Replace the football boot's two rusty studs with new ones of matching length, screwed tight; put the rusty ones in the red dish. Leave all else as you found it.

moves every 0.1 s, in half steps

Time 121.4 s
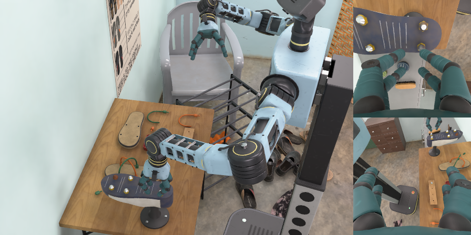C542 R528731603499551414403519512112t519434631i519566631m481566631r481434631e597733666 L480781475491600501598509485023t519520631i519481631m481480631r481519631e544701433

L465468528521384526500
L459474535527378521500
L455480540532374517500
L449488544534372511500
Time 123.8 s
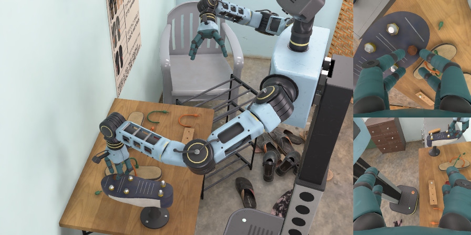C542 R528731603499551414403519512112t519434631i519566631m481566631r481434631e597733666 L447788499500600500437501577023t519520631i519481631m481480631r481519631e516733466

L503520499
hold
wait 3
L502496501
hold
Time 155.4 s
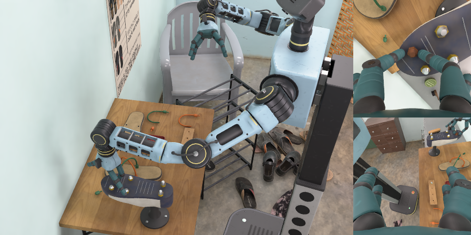C542 R527731603499551414403519513112t519434631i519566631m481566631r481434631e597733666 L440790493500600500573500432022t518518630i519480632m481406613r481594613e514738475

Lt500508500i500501500
Lt500505502i500501500
Lt500501502
Lt501497501
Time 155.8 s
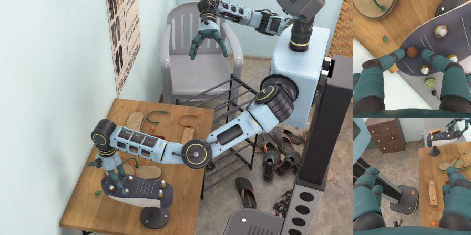C542 R528731603499551414403519513112t519434631i519566631m481566631r481434631e597733666 L440789493500600500573500432027t518523632i519480632m481406613r481594613e515739475

Li500500499
hold
Lt500499499
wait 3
L498496506500548500500
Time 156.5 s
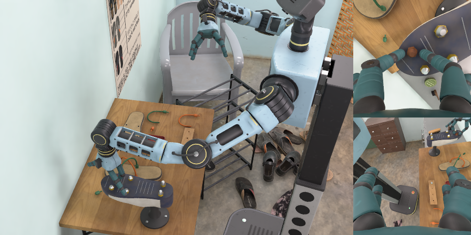C542 R528731603499551414403519512112t519434631i519566631m481566631r481434631e597733666 L440789493500600500573500432023t519520631i519480631m481406613r481594613e515739475

L494496513500594500500
L492496518500632500500e486484516
L494496523500646500500e489484515
L500496525500652500500e492488512
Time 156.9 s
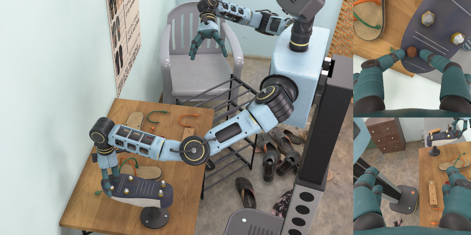C542 R528731603499551414403519513112t519434631i519566631m481566631r481434631e597733666 L438789495500600500522500402024t519520631i519480631m481406613r481595613e513736476

L506496525500654500500e496492507
L511498523500654500500
L516498520500654500500
L520498517500654500500
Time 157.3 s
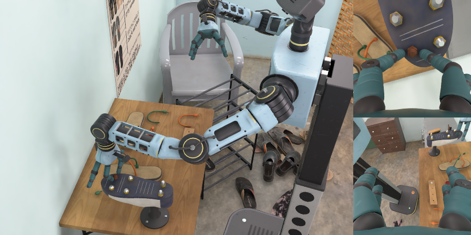C542 R528731603499551414403519512112t519434631i519566631m481566631r481434631e597733666 L439789499500600500440500420024t519520631i519480631m481406613r481595613e513735476

L523498514502652501500
L525498508502652501500
L527498503500652500500
L528500499500654500500
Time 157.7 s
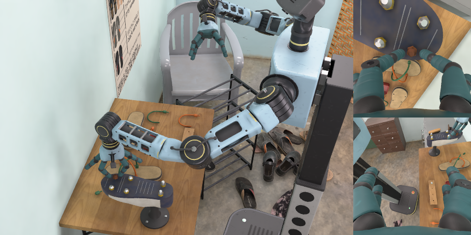C542 R528731603499551414403519512112t519434631i519566631m481566631r481434631e597733666 L442789501499600500400499492024t519520631i519480631m481406613r481595613e514735471

L528500492500654500500
L525498489501654498500
L522498484501654498500
L519498481500654500500
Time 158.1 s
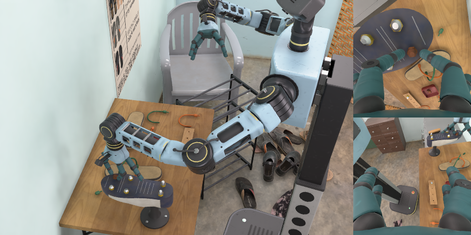C542 R528731603499551414403519512112t519434631i519566631m481566631r481434631e597733666 L446789500500600500429500571024t519520631i519480631m481406613r481595613e516733466

L514498477500652500500e507492479
L510498476500654500500e505494485
L504498476500654500500
L497498476500654500500
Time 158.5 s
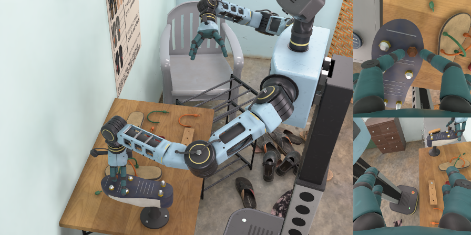C542 R528731603499551414403519512112t519434631i519566631m481566631r481434631e597733666 L448789496500600500507500600024t519520631i519480631m481406613r481595613e517732462

L493500477500654500500
L490502480500652500500
L487502483500646500500
L489500490500606500500
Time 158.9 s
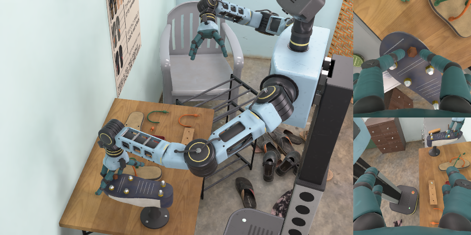C542 R528731603499551414403519512112t519434631i519566631m481566631r481434631e597733666 L446789493500600500579500561024t519520631i519480631m481406613r481595613e516729462

L496500494500560500500
hold
hold
hold
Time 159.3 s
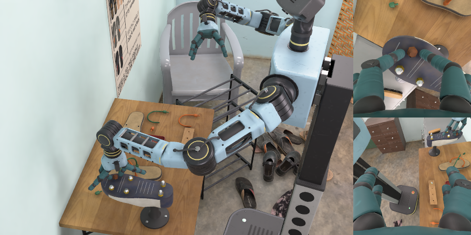C542 R528731603499551414403519512112t519434631i519566631m481566631r481434631e597733666 L445789492500600500593500538024t519520631i519480631m481406613r481594613e516729462

L502498501
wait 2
Lt500492501i500505500
hold
Lt500492500i500505500
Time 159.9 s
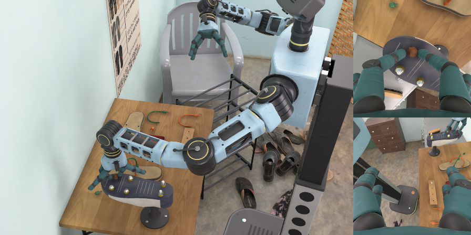C542 R528731603499551414403519512112t519434631i519566631m481566631r481434631e597733666 L445789492500600500593500538017t519516632i519483631m481406613r481595613e516729463

Lt500490498i500506499
Lt500489497i500506499
Lt500489497
Li500507499
Lt500491497
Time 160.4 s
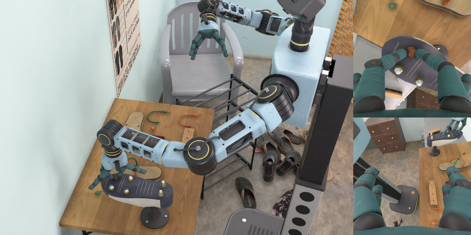C542 R528731603499551414403519512112t519434631i519566631m481566631r481434631e597733666 L445789492500600500593500538013t519513632i519483632m481406613r481595613e516729463

Li500508498
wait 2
L508500503500450500500
L515500507500400500500
L517500512500362500500
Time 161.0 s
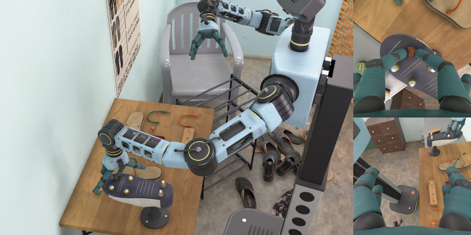C542 R528731603499551414403519512112t519434631i519566631m481566631r481434631e597733666 L446789493500600500583500556013t518513632i519483632m481406613r481595613e516729462

L515500518500346500500
L512500521500340500500
L508500521500340500500
L501500522500340500500
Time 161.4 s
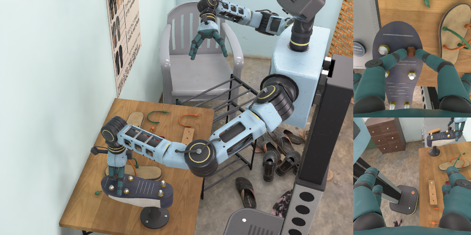C542 R528731603499551414403519512112t519434631i519566631m481566631r481434631e597733666 L448789496500600500511500599013t518512632i519483632m481406613r481595613e517731462

L497502522500340500500e492520529
L491502520500340500500e491520535
L488502517500340500500e487518538
L485500514500340500500e487514540
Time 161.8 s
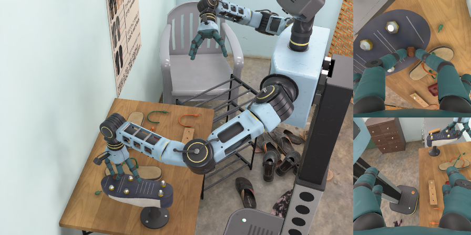C542 R528731603499551414403519512112t519434631i519566631m481566631r481434631e597733666 L446789500500600500430500572013t518512632i519483632m481406613r481595613e516734466

L482500509500340500500
L480500504500340500500
L479500499500340500500
L481500494500338500500
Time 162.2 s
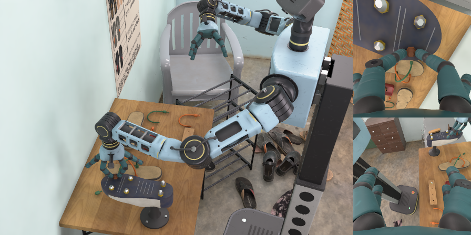C542 R528731603499551414403519512112t519434631i519566631m481566631r481434631e597733666 L442789501500600500402500480013t518512632i519484632m481406613r481595613e514735472

L482502490500340500500
L486502485500340500500
L489500482500340500500
L494500479500340500500
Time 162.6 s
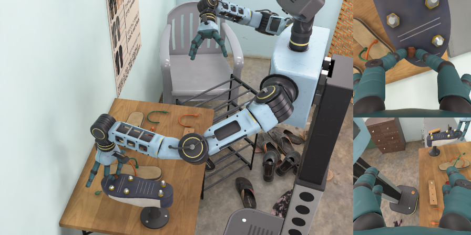C542 R528731603499551414403519512112t519434631i519566631m481566631r481434631e597733666 L439789498500600500454500411013t518512632i519484632m481406613r481595613e512735476

L497500478499340502500e503512511
L503500478499340502500
L507500479499348502500
L509502486502388501500
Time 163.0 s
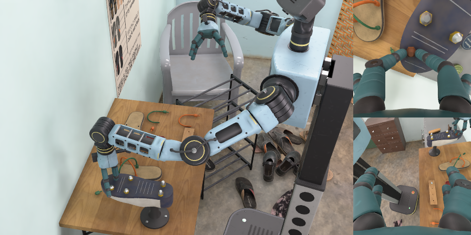C542 R528731603499551414403519512112t519434631i519566631m481566631r481434631e597733666 L439789494500600500538500408013t518512632i519484632m481406613r481595613e513737476

hold
hold
L502502501500492500500
hold
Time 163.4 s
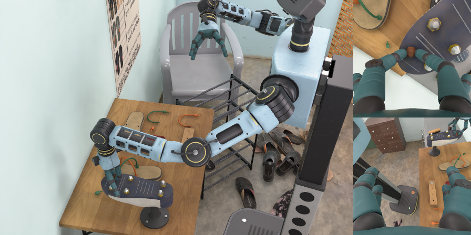C542 R528731603499551414403519512112t519434631i519566631m481566631r481434631e597733666 L439789494500600500555500416013t518512632i519483632m481406613r481595613e514738475

hold
hold
L501488503t500497499i500503499m500540518r500460518
L501476504499510502500
L497474509499548502500r500464514
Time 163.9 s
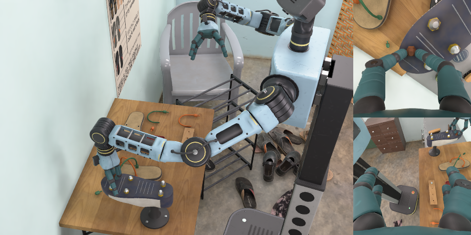C542 R528731603499551414403519512112t519434631i519566631m481566631r481434631e597733666 L439788494500600500555500416012t518512632i519484632m481419623r481581623e514737475

L497482516500594500500m500519503r500480503
L499490521500628500500m500514501r500486501
L503494522500644500500m500513500r500487500
L507498523500650500500m500513500r500487500
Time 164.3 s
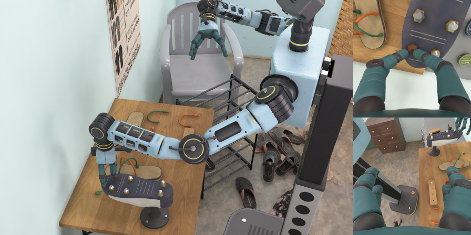C542 R528731603499551414403519513112t519434631i519566631m481566631r481434631e597733666 L438786497500600500498500400007t518510631i519486631m481451631r481549631e512735475

L511498523500652500500m500512500r500488500
L515498520500652500500m500512500r500487500e501498498
L520498517500652500500m500512500r500488500
L523498514500652500500m500512500r500488500
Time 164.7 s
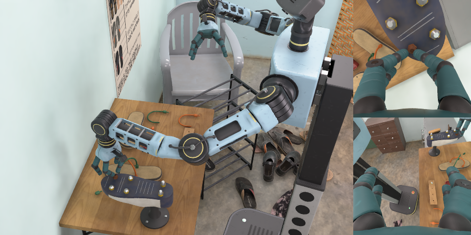C542 R528731603499551414403519512112t519434631i519566631m481566631r481434631e597733666 L440785500500600500424500436007t518509631i519486631m481464631r481535631e513734474

L527500509500652500500m500512500r500488500
L526500504500652500500m500512500r500488500
L526500498501644498500t500510500i500494500m500510500
L520510496501606498500m500506500
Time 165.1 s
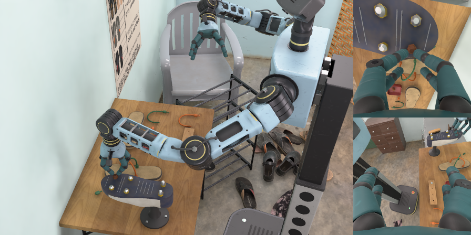C542 R528731603499551414403519512112t519434631i519566631m481566631r481434631e597733666 L443786501499600500400499504008t518510631i519486631m481476631r481524631e514733470

L514520496
L506524500
L504520499
L502512501
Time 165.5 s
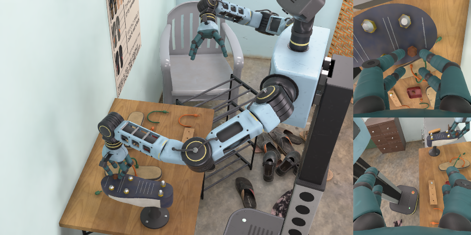C542 R528731603499551414403519512112t519434631i519566631m481566631r481434631e597733666 L445789501500600500408500539023t518519631i519480631m481480631r481520631e515734469

hold
hold
hold
Lt500494500i500506500m500505500r500495500
hold
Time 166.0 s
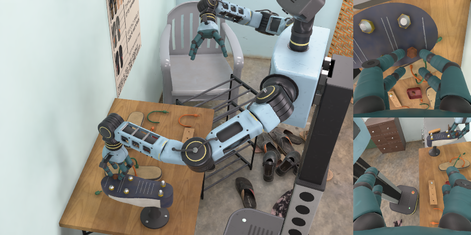C542 R528731603499551414403519512112t519434631i519566631m481566631r481434631e597733666 L445790501500600500408500539022t518519631i519481631m481481631r481519631e515734469

Lm500505500
Lt500498499i500503499m500502499
Lt500495498i500508497m500506498r500494498
Lt500495497i500509496m500506497
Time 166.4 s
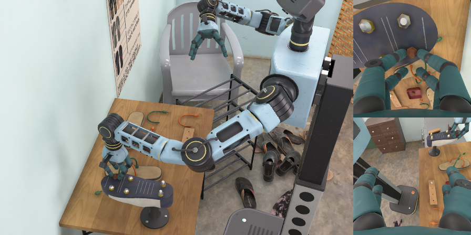C542 R528731603499551414403519512112t519434631i519566631m481566631r481434631e597733666 L445790501500600500408500539016t518515632i519484632m481485631r481515631e515734469

Lt500493498i500510497m500507498r500493498
Li500510496
L503498499500494500500i500510497
L496498501500454500500
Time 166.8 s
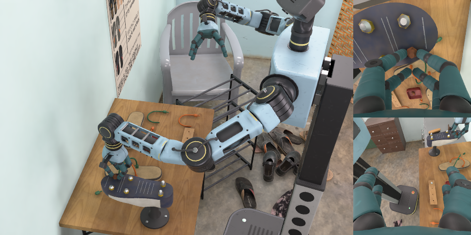C542 R528731603499551414403519512112t519434631i519566631m481566631r481434631e597733666 L445790501500600500408500539014t518514631i519484631m481492629r481509629e515734469

L489498503500410500500t500495498i500508497m500499500r500501500
L483498501500374500500t500496499i500507498m500497501r500503501
L482498498499360502500t500497499i500505498m500496501r500504501
L481498494499354502500m500496501r500504501e491508533
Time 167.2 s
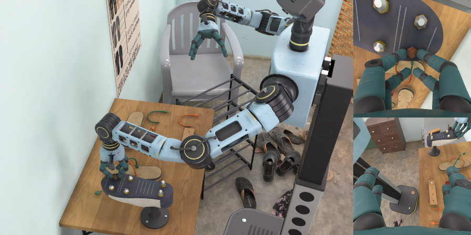C542 R528731603499551414403519513112t519434631i519566631m481566631r481434631e597733666 L442790501500600500402500482014t518515631i519484632m481490629r481510629e513734472

L483498488499352502500i500504498m500497501
L486498485500350500500i500507498m500499500r500501500
L489498482500350500500t500494498i500510497m500503499r500497499
L492498479500350500500m500504499r500496499
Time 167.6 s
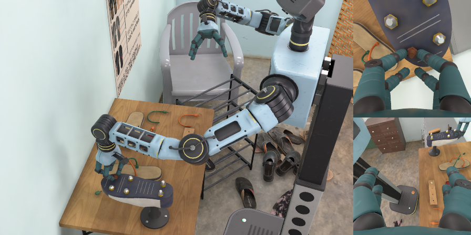C542 R528731603499551414403519512112t519434631i519566631m481566631r481434631e597733666 L439790499500600500447500415014t518515631i519484631m481488629r481512630e513735476

L497498476500352500500
L502498475500352500500
L508498477500358500500i500508497
L508494484500396500500t500495498i500507497m500498500r500502500
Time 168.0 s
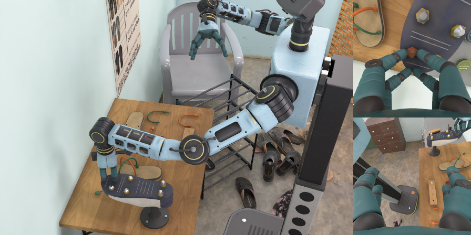C542 R528731603499551414403519512112t519434631i519566631m481566631r481434631e597733666 L438790496500600500516500401014t518515631i519485631m481492629r481509629e513736476

L507490492t500496499i500506498m500497501r500503501
L505482497500476500500t500497499i500505498m500496501r500504501
L504474499t501496498i500507497m500499500r500501500
L503460499t501494498i500509497m500502499r500498499
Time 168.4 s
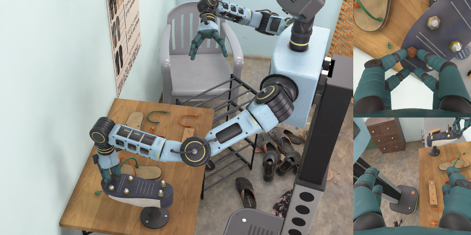C542 R528731603499551414403519512112t519434631i519566631m481566631r481434631e597733666 L439788494500600500550500413015t518515631i519484631m481489629r481511629e513737475

L503452499i500510497m500503499r500497499
L503460499t500494498m500503499r500497499
hold
hold
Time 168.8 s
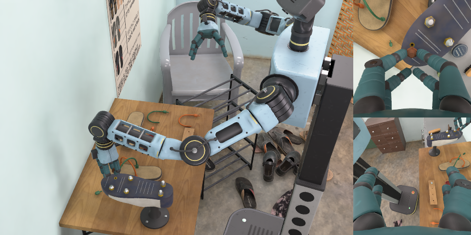C542 R528731603499551414403519512112t519434631i519566631m481566631r481434631e597733666 L439781494500600500550500413014t519514631i519484631m481492628r481509629e513735474

L504496501
hold
hold
L512490515504508514500e519524481
L522480530509518530500e540540456
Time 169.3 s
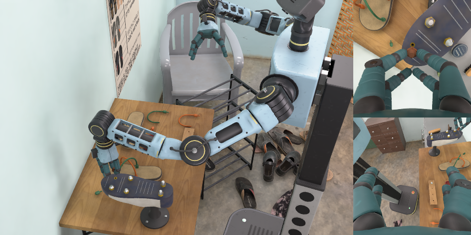C542 R528731603499551414403519512112t519434631i519566631m481566631r481434631e597733666 L439781494500600500550500413014t519514631i519484631m481492628r481508628e513735473

L537470554512530546500
L550468578513542555500
L563478601513552557500
L572494621510560552500
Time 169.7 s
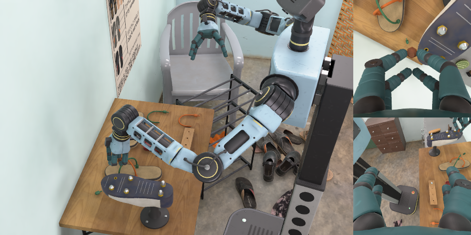C542 R528731603499551414403519512112t519434631i519566631m481566631r481434631e597733666 L445777506472596509528517406014t519514631i519484631m481492628r481508628e524743462

L575512630504564544500
L574530632499564534500
L570546631494564523500
L569558628491564516500
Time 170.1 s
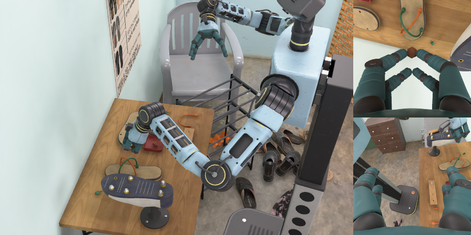C542 R528731603499551414403519512112t519434631i519566631m481566631r481434631e597733666 L455780526458588522491519402014t519514631i519484631m481492628r481508628e530748460

L568564626488566511500
L567568621487566506500
L566572619487566506500
L565572616489564507500
